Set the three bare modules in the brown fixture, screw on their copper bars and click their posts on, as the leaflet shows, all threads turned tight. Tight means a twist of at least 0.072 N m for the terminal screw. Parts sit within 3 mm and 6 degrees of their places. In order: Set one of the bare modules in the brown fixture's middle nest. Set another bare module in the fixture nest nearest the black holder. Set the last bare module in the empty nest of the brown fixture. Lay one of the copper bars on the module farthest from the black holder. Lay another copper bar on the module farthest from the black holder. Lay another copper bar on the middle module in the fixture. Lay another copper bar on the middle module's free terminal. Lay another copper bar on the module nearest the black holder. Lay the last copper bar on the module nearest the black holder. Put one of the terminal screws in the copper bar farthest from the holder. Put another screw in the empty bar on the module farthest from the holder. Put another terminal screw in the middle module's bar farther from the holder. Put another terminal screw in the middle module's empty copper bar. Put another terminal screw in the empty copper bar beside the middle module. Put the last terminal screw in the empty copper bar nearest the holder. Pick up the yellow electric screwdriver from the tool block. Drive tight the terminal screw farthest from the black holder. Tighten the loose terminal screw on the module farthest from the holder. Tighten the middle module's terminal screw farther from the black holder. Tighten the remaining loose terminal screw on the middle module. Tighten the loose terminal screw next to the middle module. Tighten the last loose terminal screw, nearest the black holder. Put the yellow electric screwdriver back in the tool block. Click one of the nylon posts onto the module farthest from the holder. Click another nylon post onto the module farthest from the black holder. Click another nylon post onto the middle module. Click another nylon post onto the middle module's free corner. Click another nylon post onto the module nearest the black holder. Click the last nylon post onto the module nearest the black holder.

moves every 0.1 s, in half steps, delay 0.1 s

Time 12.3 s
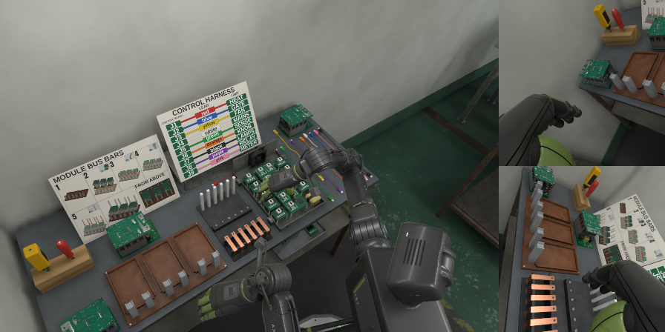C551 R540762425501600500400501497096t515488623i521606624m504606625r487607622l472604602e609759466 L498744330500600500600500505096t515512623i521394624m504394625r487393622l472396602e542720261

R501498498 L503498497
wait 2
R501496496
R501496494500498500500
R500496492
R500496490500496502500e494504499 L501498498
R497496488502496501500e490502500
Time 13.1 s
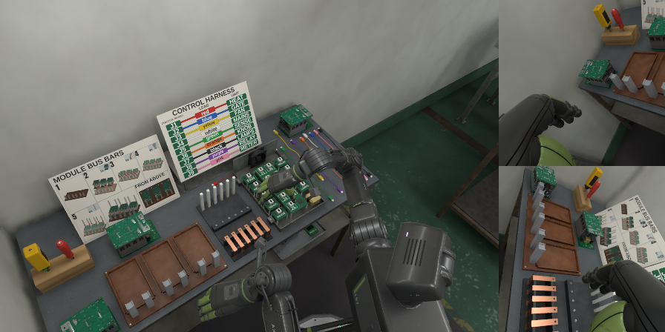C551 R539762424501600500400501495096t515488623i521606624m504606625r487607622l472604602e609758466 L498744330500600500600500505096t515512623i521394624m504394625r487393622l472396602e542720261

R497496488502496501500e492498500
R497496486502496500500e490494500
R496496484500494500500e487496499
R494494485500494502500e487498499
R497494486502494501500e492494500
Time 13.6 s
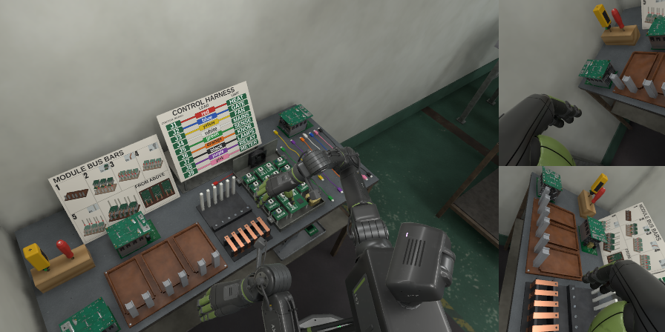C551 R538761420500600501400500490096t515488623i521606624m504606625r487607622l472604602e605757466 L498744330500600500600500505096t515512623i521394624m504394625r487393622l472396602e542720261

R497494486504496501500e490492500
R497494486504496499500e488492501
R497492486504496501500e490490500
R497492486504496501500e494486501
R500494490504496501500e494488499
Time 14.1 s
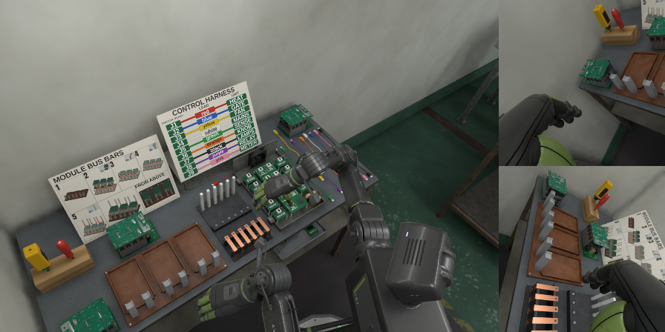C551 R536760417500600504401500486096t515488623i521606624m504606625r487607622l472604602e603754466 L498744330500600500600500504096t515512623i521394624m504394625r487393622l472396602e542720261

R500492492e496488501
R501492494504498501500e498488500 Le500498502
R501492496504498501500e500486500
R501494498504498501500e502486500
R502496500504500499500
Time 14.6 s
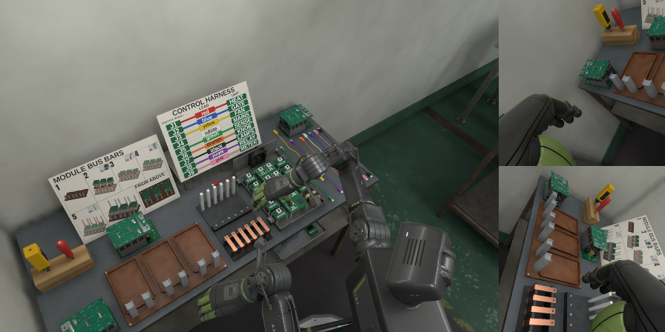C551 R536759416499600508401500484096t515488623i521606624m504606625r487607622l472604602e602749466 L498744330500600500600500504096t515512623i521394624m504394625r487393622l472396602e542719261

R504494501504502499500
R505494503e500498500
R505494505502504501500e496510501
R506496509502504501500e521488501 Le498500500
R506496509502504500500e529480501
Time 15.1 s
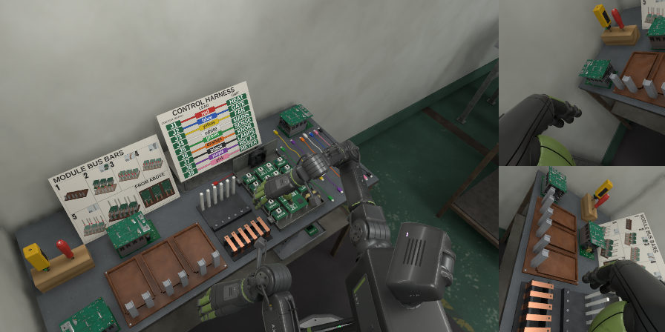C551 R536758418499599511401501486096t515488623i521606624m504606625r487607622l472604602e603748466 L498744330500600500600500504096t515512623i521394624m504394625r487393622l472396602e542719261

R510496514500506500500e538480503
R510498518498508500500e538490503
R510500518496508501500e532500503
R510502516496506501500e527504502
R509502510496506499500e519506502
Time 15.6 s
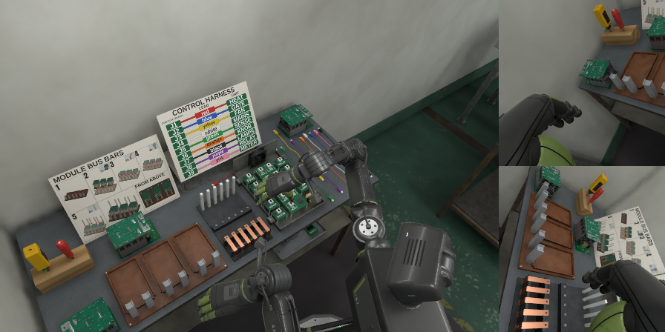C551 R538758422500599510400501490096t515488623i521606624m504606625r487607622l472604602e610746466 L498744330500600500600500504096t515512623i521394624m504394625r487393622l472396602e542720261

R508502506e515506503
R508504506496504501500e516508500
R506504507496504501500e516508500
R508504506496504501500e513510501
R507504504496504501500e513512501
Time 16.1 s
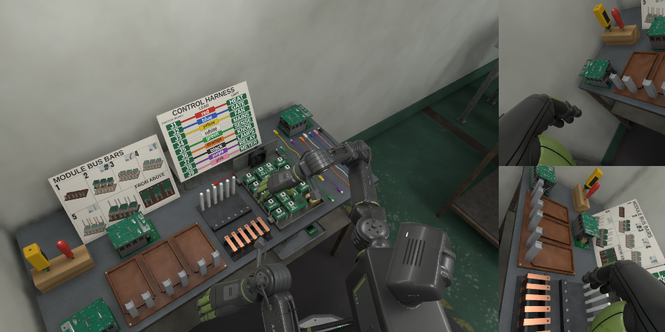C551 R539760424500600507400501494096t515488623i521606624m504606625r487607622l472604602e613747466 L498744330500600500600500504096t515512623i521394624m504394625r487393622l472396602e542720261

R505504503494502501500e511512502
R504504501494502499500e508510500
R504502501e506506501
R504502499496502501500e506508501
R502500500e504508501
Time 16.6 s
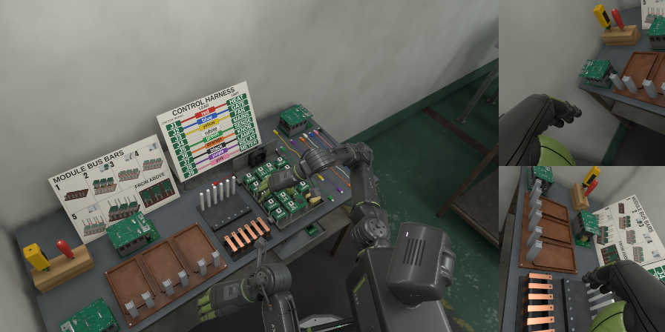C551 R540761425500600502400500496096t515488623i521606624m504606625r487607622l472604602e616750466 L498744330500600500600500504096t515512623i521394624m504394625r487393622l472396602e542720261

R504500499498500500500e502506501
R504500499498500500500e502506500 Le499500502
hold
hold
hold
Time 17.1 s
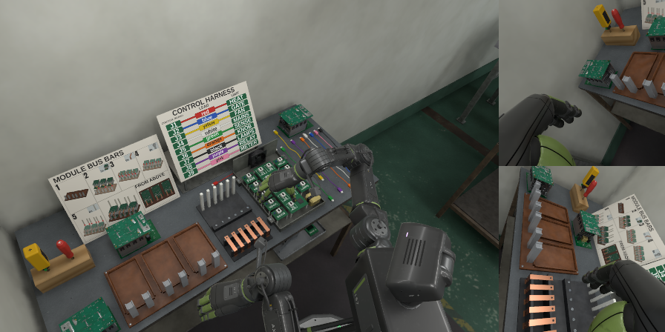C551 R540762425500600500400500497096t515488623i521606624m504606625r487607622l472604602e616752466 L498744330500600500600500504096t515512623i521394624m504394625r487393622l472396602e542720261

R501498498500500500500
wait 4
R505496497
hold
R503496497
hold
hold
B502499497
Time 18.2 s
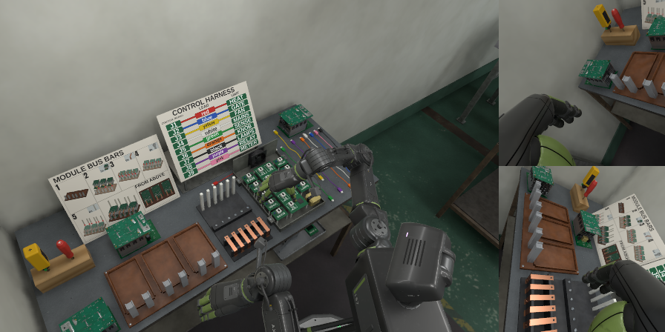C551 R540762425500600500400500497096t515488623i521606624m504606625r487607622l472604602e616752466 L498744330500600500600500505096t515512623i521394624m504394625r487393622l472396602e542720261

B507497488
R501498498 B514494476
B521491463
B528487451
B533484441
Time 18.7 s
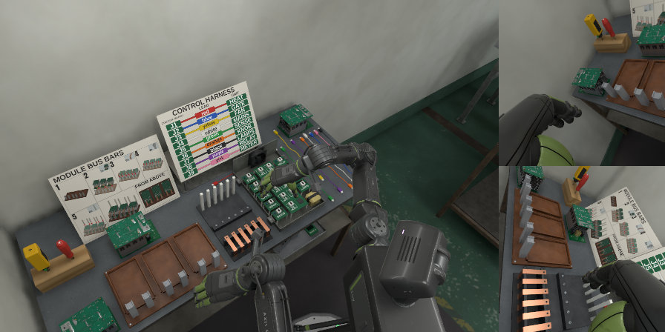C551 R542761434500600500400500505096t515488623i521606624m504606625r487607622l472604602e622752469 L492744343500600500600500496096t515512623i521394624m504394625r487393622l472396602e526720274

B537482434
B540481428
B542480425
B543479424
B542479425
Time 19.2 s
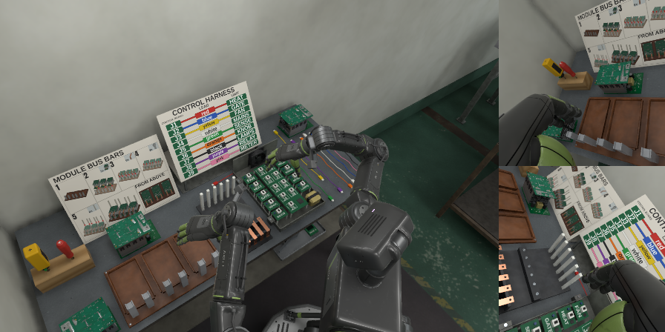C551 R550762462500600500405500531096t515488623i521606624m504606625r487607622l472604602e637752475 L478744388500600500595500470096t515512623i521394624m504394625r487393622l472396602e493720312

B540480429
B537482434
B533485442
B527488452
B520491464
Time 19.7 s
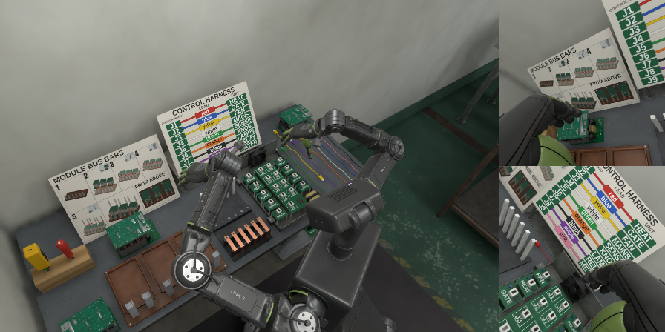C551 R564762486500600500415500553096t515488623i521606624m504606625r487607622l472604602e651752477 L476744432500600500585500448096t515512623i521394624m504394625r487393622l472396602e473720351

B513493475
B506497489
hold
hold
hold
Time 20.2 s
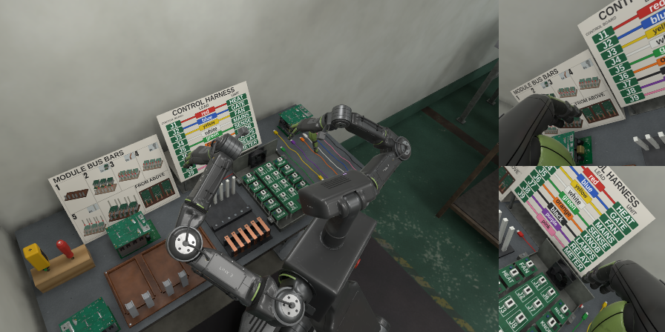C551 R569762491500600500419500558096t515488623i521606624m504606625r487607622l472604602e654752477 L478744442500600500582500443096t515512623i521394624m504394625r487393622l472396602e470720360

hold
hold
hold
hold
hold
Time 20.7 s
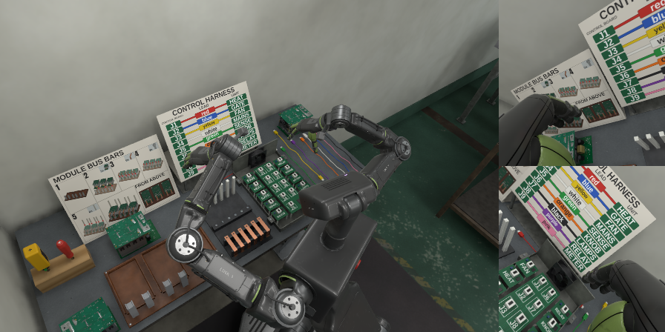C551 R568762491500600500419500558096t515488623i521606624m504606625r487607622l472604602e654752477 L477744442500600500582500443096t515512623i521394624m504394625r487393622l472396602e470720360

hold
hold
Lt500502499i500497498m500499499
Lt500509496i500489495m500493497r500497498l500499499
Lt500517490i500481488m500485491r500489494l499493495
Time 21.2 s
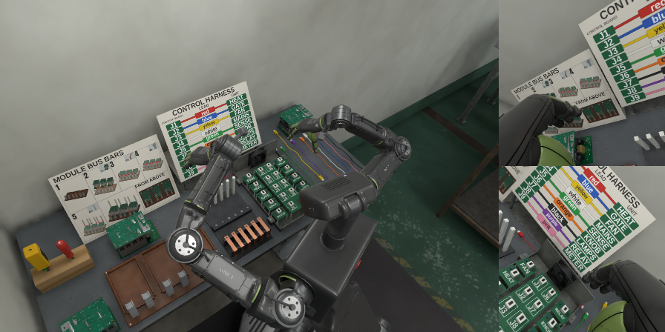C551 R568762491500600500419500558096t515488623i521606624m504606625r487607622l472604602e654752477 L477744442500600500582500443096t515515622i521393624m504392624r487393621l472396602e470720360

Lt499520487i500479486m500483489r500485491l499489492
Lt500516488m500483487r500484488l498481484
Lt499509492i500492492
Lm500493494r500493494
Lt499501498r500494495l499496495
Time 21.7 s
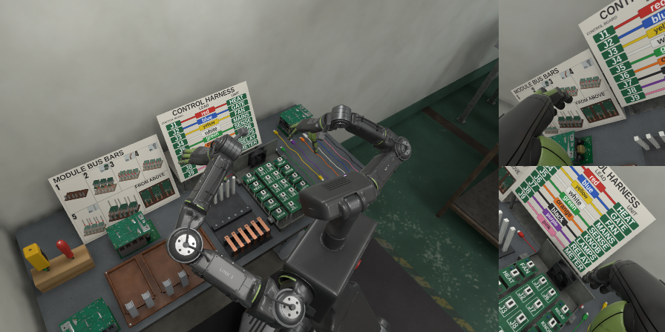C551 R568762491500600500419500558096t515488623i521606624m504606625r487607622l472604602e654752477 L477744442500600500582500443096t514536607i521372608m504371609r487374608l470378588e470720360

Lt501498502i500505504m500504504r500502502l501503503
L493504496t501496504r500504504l501504505
L482512492500502502500t501495505m500506505r500504504
L462528486502506501500t500495504i500505504m500506504r500504504
L442542481504508501500t500496503
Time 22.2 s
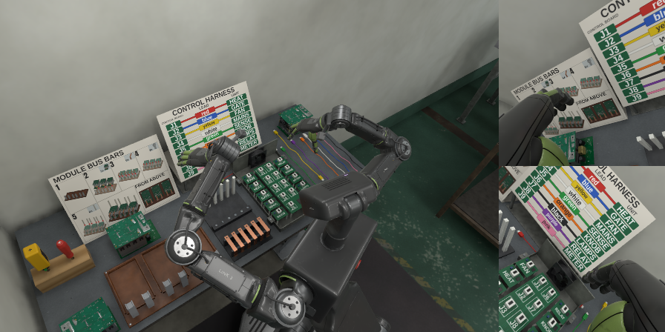C551 R569762491500600500419500558096t515488623i521606624m504606625r487607622l472604602e654752477 L473747441499600500581501441096t515531612i521377613m504376614r487376611l471382592e468723357

L427552476505510503500t500497502
L420556474503512503500t500497501
L420560474503512503500t500492504i500506503m500503502
L420560474505510505500t500499500i500501500m500501500
L418560474505510505500i500499500e483542445
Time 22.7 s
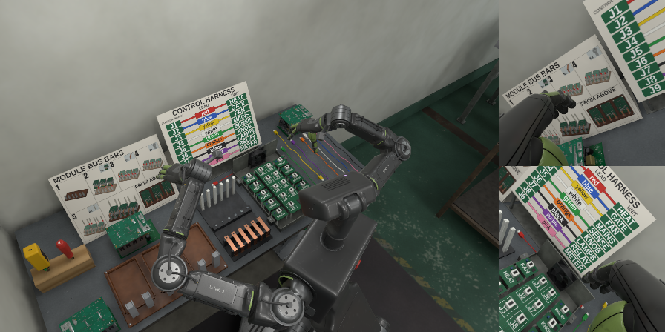C551 R568762491500600500419500558096t515488623i521606624m504606625r487607622l472604602e654752477 L452763435496600504574505433096t515524616i521383616m504380617r487378613l471382592e460736343

L418560474505512503500m500499499
L418560474505512503500m500499500
L418560474505510505500
L416560475505510505500
L418560474505512505500
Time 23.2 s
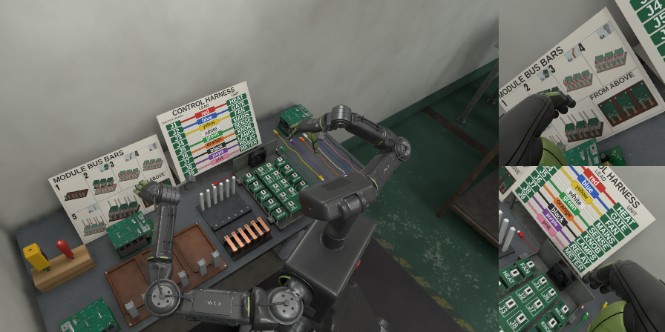C551 R568762491500600500419500558096t515488623i521606624m504606625r487607622l472604602e654752477 L432779430494600508567510427096t515526614i521379615m504379616r487378613l471382592e458745333

L418558476505512503500
L418558474505510503500
L422556475505510505500
L429550478505510505500e501522498
L449536483505506503500
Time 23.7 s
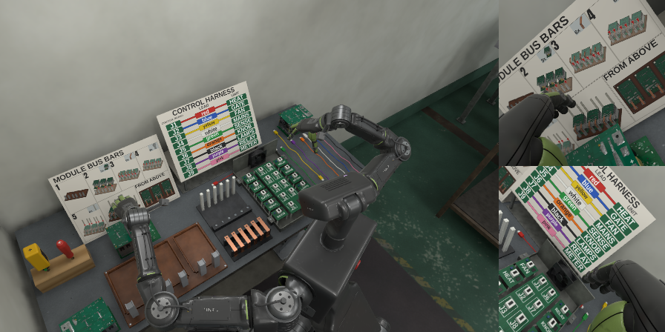C551 R568762491500600500419500558096t515488623i521606624m504606625r487607622l472604602e654752477 L410795424492599512558514420096t515526614i521379615m504379616r487378613l471382592e458756329

L469522489502504501500
L484512494500502502500
hold
hold
hold
hold
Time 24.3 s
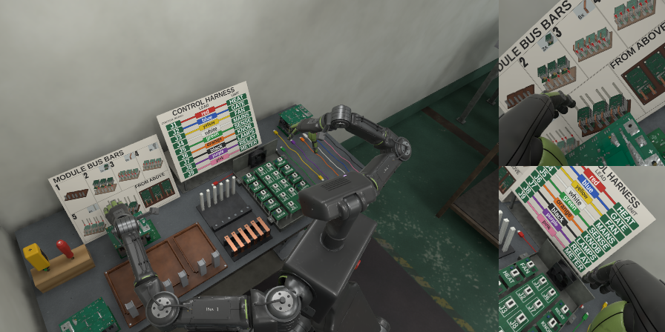C551 R568762491500600500419500558096t515488623i521606624m504606625r487607622l472604602e654752477 L403800422491599513556516419096t515526614i521379615m504379616r487378613l471382592e458758329

L501496498
L501494496
hold
hold
hold
L501510498
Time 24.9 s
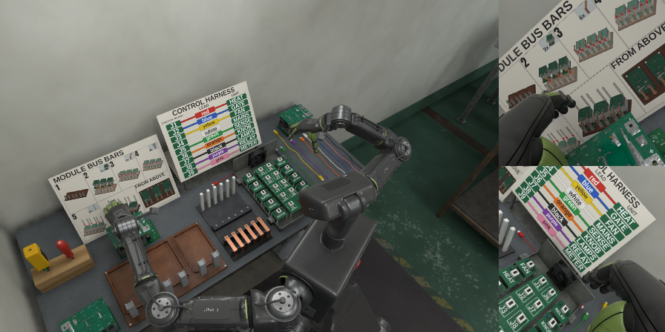C551 R568762491500600500419500558096t515488623i521606624m504606625r487607622l472604602e654752477 L403799422491599513556516419096t515526614i521379615m504379616r487378613l471382592e458758329

L503524495
L503540495
L501550494
L501556496
L501552498
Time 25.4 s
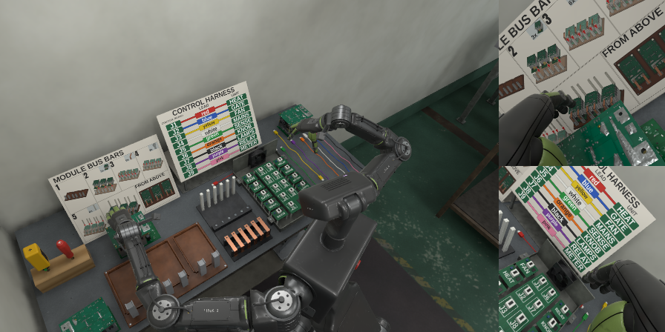C551 R568762491500600500419500558096t515488623i521606624m504606625r487607622l472604602e654752477 L403809421491599513556516419096t515526614i521379615m504379616r487378613l471382592e458762329

L501542498
L501530498
L501514498
hold
hold
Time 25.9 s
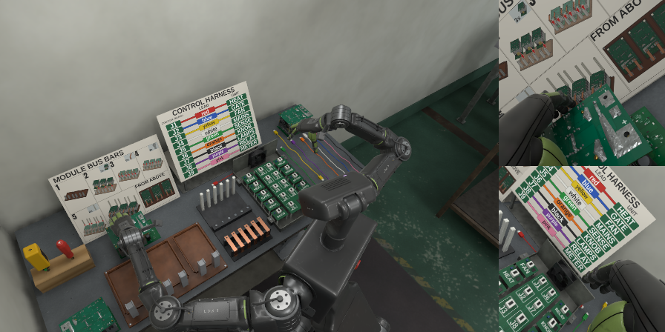C551 R568762491500600500419500558096t515488623i521606624m504606625r487607622l472604602e654752477 L403818421491599513556516419096t515526614i521379615m504379616r487378613l471382592e459767329

L500498500
L498498500t501498502i500507504m500505503r500507504l501504504
Lt501496503
Li500506504m500505503r500506504l500504504
Lt500497502i500505503m500504503r500505503l500505504
Lt500498501i500504503m500504503r500504503l500505504
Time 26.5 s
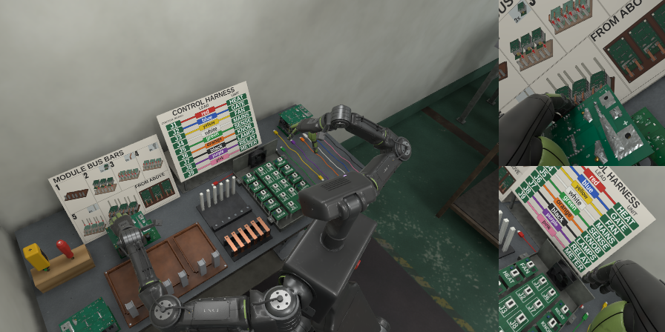C551 R568762491500600500419500558096t515488623i521606624m504606625r487607622l472604602e654752477 L403818421491599513556516419096t515523617i521386619m504384619r487385617l472387596e459767330

Lt500498501i500505503m500504503r500505503
Lt500497502i500501500m500505503r500505503l500504503
Lt500496502i500500499m500505503r500506502l500507505
Li500500499m500505503r500506502l500507504
Lt500494503m500505502r500505501l500505503
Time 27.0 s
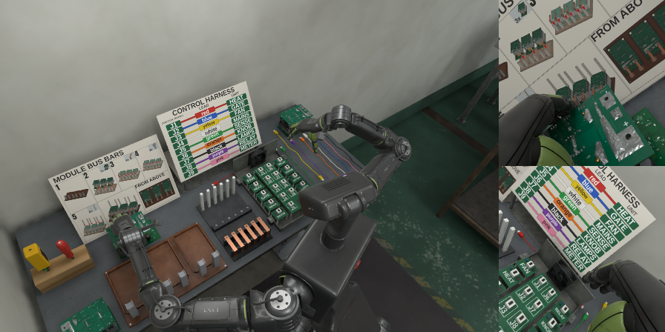C551 R568762491500600500419500558096t515488623i521606624m504606625r487607622l472604602e654752477 L403818421491599513556516419096t515519620i521388620m504391624r488392621l472395602e459767330

Li500499500m500505501r500499500
L501498498t500496502m500505500l500500501
Lt500501500m500500499l500499499
Lt500485503i500508502m500504500r500503501
Lt501467504i500516504m500509501r500506502l500501500
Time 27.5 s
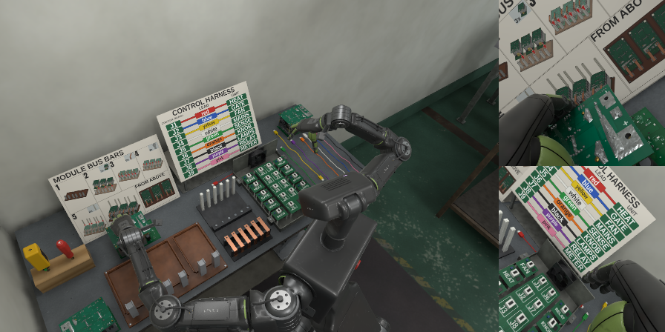C551 R568762491500600500419500558096t515488623i521606624m504606625r487607622l472604602e654752477 L403818421491599513556516419096t515515622i521388620m504395625r487392621l472398603e459767330

Lt501452502i499523505m500514502r500508502l500499500
Lt501459501m500516502r500509502l499500500
Lt501454501i499526507m500522499l499504502
Lm500522499l499501501
Lt501454501r501510502
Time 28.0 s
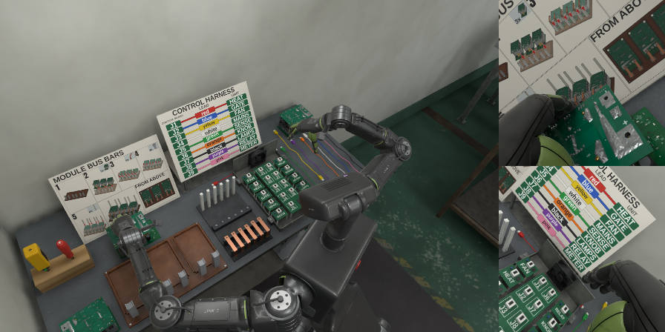C551 R568762491500600500419500558096t515488623i521606624m504606625r487607622l472604602e654752477 L403818421490599514556517419096t516508624i520390622m503396625r487393621l471399604e459767330

Li500528507l500498499
hold
Lt499454501i500530507l501501501
hold
L500496498
L500492498t497454501m502522500r501510502l500498499
L500488498
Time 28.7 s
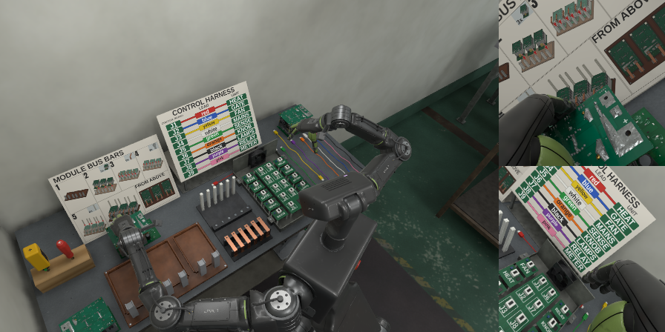C551 R568762491500600500419500558096t515488623i521606624m504606625r487607622l472604602e654752477 L403817421491599514556517419096t517508624i520388621m503396625r487394621l472398604e459767330

L501482498
L501478498t496455501l500502501
L501476498
hold
L502488500t497454501i500529507r501511502l500499499
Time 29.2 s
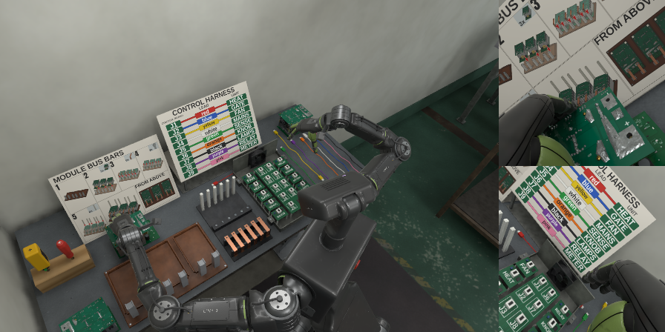C551 R568762491500600500419500558096t515488623i521606624m504606625r487607622l472604602e654752477 L403815421491599513556516419096t515509624i521389622m503396626r487393621l472398604e459766329

L502486500
hold
Ll500497498
L501480498
L501466498500502502500
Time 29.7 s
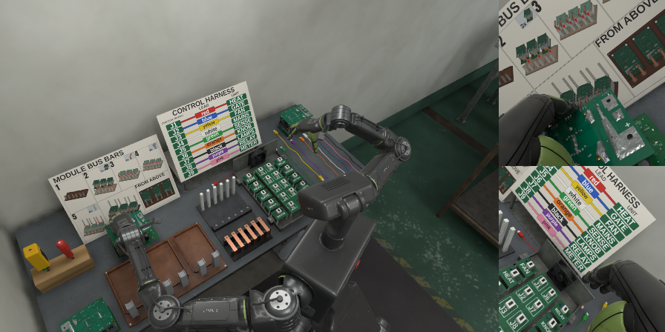C551 R568762491500600500419500558096t515488623i521606624m504606625r487607622l472604602e654752477 L403814421491599513556516419096t514509624i521389622m503396626r488393621l472396602e459766329

L506448492500510502500
L515440486500518500500e496476484
L521446483500526500500t499455501r501512503e498482482
L524462482500532502500e500492482
L524478480500534502500e501502485
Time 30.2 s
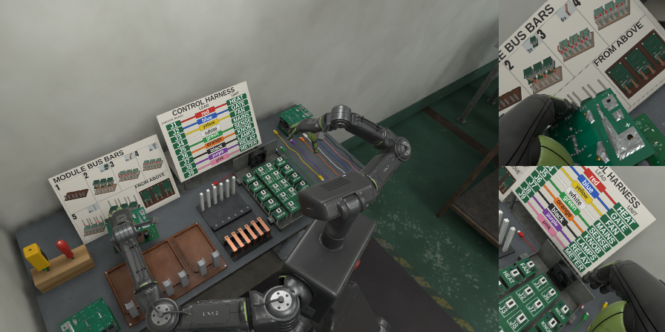C551 R568762491500600500419500558096t515488623i521606624m504606625r487607622l472604602e654752477 L407803418493599515540516410096t514509624i521389622m504396626r488393621l472395601e458761325

L522484480500534500500e502502489
L522488480500532500500e502506491
L522490478500532500500t500455501i499528506r500512503e501508496
L524492480500534500500e501506498
L524492480500534500500e500504502
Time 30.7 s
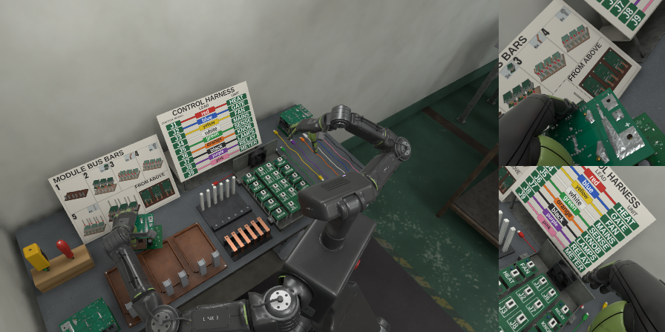C551 R568762491500600500419500558096t515488623i521606624m504606625r487607622l472604602e654752477 L413801414498599516510516402096t514509624i521390622m504396626r487393621l472395601e459763322

L524490482500532500500e500500502
L524490482500532500500e501502504
L524492480500532500500e499502506
L524492480500532500500e500502508
L524490482500534500500e500496510
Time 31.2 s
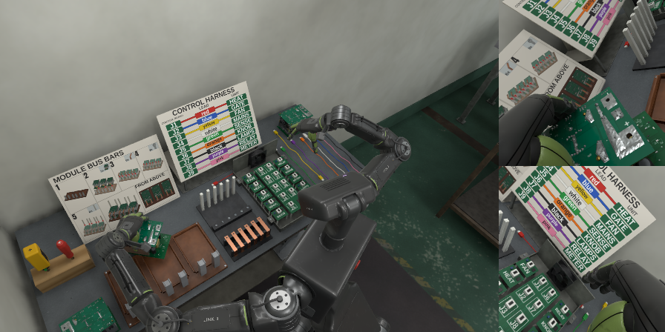C551 R568762491500600500419500558096t515488623i521606624m504606625r487607622l472604602e654752477 L419801409503599516480516403096t515509624i521390622m504396626r487393622l472395601e459764323

L524492482500534500500e499494513
L523492482500532500500t499456501m502522499
L522492480500532500500
L523490482500532502500
L524490482500532502500
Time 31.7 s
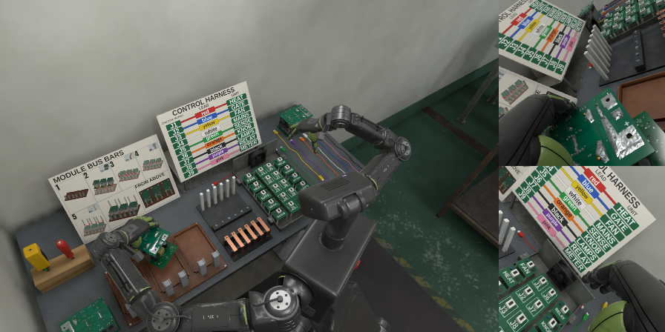C551 R568762491500600500419500558096t515488623i521606624m504606625r487607622l472604602e654752477 L425801404508599514451516414096t515509624i521390622m504396626r487393622l472395601e458764326

L524492480500532500500
L524492480500534500500
L524492482500534500500
L523492482500532500500t499456502i499526506
L520498479500530498500
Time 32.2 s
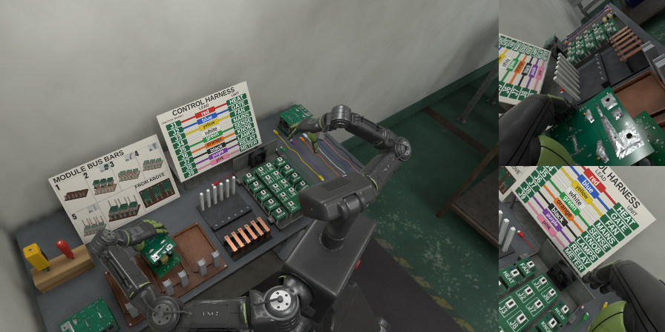C551 R568762491500600500419500558096t515488623i521606624m504606625r487607622l472604602e654752477 L431800400512599511427516433096t515509624i521390622m504396626r487393622l472395601e458764330

L519502477497526495500
L512508481496516493500
L506508484497508495500
L504502491497504497500
L501496496
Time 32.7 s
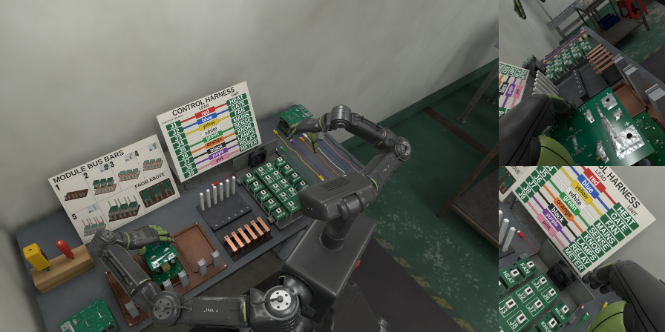C551 R568762491500600500419500558096t515488623i521606624m504606625r487607622l472604602e654752477 L434803396518598506420518443096t515509624i521390622m504396626r487394622l472395601e459764333

hold
hold
L503502497
L505512497502500501500
L507520496t498457502i499525506m501523499r501512503
